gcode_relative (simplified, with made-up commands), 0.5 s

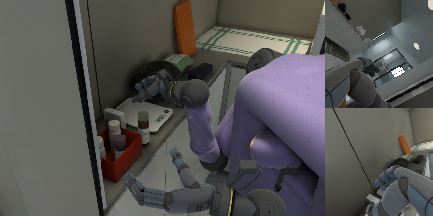R 406 -361 237, 78 -38 -49, -43 -90 2, 43, tips 17 11 106, 26 70 106, 7 70 106. L 465 -7 285, 39 -90 17, -92 -38 11, 83, tips 17 11 104, 26 -92 107, 7 -92 107. Camera 576 372 666, -26 -80 -54, -95 31 1

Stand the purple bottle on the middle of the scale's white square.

T1 G91 G1 X9.2 Y33.7 Z-70.2 A4.2 B7.9 C4.4 S43.7
